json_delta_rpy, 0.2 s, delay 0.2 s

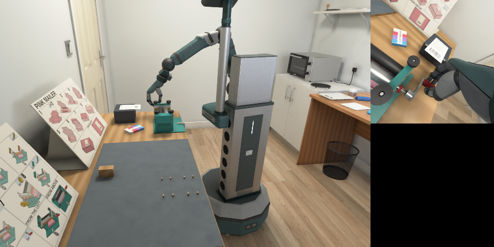R 92 513 75, -12 -15 -98, 24 95 -18, 13, tips 16 34 123, 23 62 124, 6 62 124. Base. Camera -1218 850 527, 85 -34 -39, -36 -93 1

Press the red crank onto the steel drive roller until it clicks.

{"arm": {"position": {"x": -1.1, "y": 0.9, "z": -1.6}, "rotation": {"roll": -0.1, "pitch": -0.1, "yaw": 0.5}, "grip": 0.00}}
